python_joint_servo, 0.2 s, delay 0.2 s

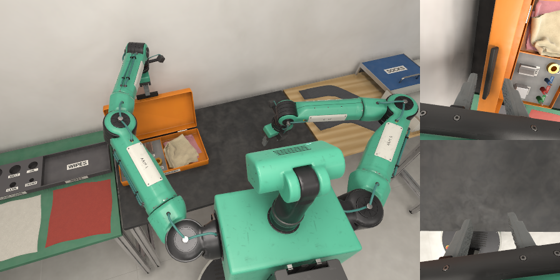R joints 105 45 -100 126 -90 80 -117, 487 -152 211, 16 6 -98, 29 -96 -1, 55. L joints 106 27 -108 42 105 -89 -70, 810 349 294, 8 2 -100, -99 -12 -8, 40. Torso joints 619. Base. Camera -169 224 1142, 60 -10 -79, -17 -98 0
right.servo_j([1.826, 0.793, -1.743, 2.193, -1.577, 1.389, -2.036])
right.gripper.move(0.055)
left.servo_j([1.849, 0.466, -1.877, 0.725, 1.834, -1.560, -1.216])
left.gripper.move(0.040)
torso.move(0.619)
base.move(0.000, 0.000, 0.000)

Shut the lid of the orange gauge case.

right.servo_j([1.827, 0.791, -1.744, 2.192, -1.575, 1.391, -2.035])
left.servo_j([1.842, 0.453, -1.876, 0.701, 1.828, -1.555, -1.224])
base.move(0.000, 0.000, -0.001)
